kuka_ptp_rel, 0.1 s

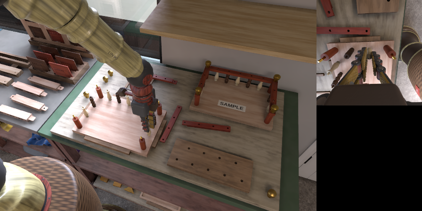R joints 42 7 39 104 0 29 63, 374 -312 913, 0 0 -100, -97 26 0, 11. Torso joints 252. Camera -93 -439 1623, 62 11 -77, 11 -99 -5

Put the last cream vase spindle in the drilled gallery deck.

PTP_REL {A1 -0.04, A2 0.58, A3 0.40, A4 -0.22, A5 -0.02, A6 -0.73, A7 0.06}
GRIP(0.0)
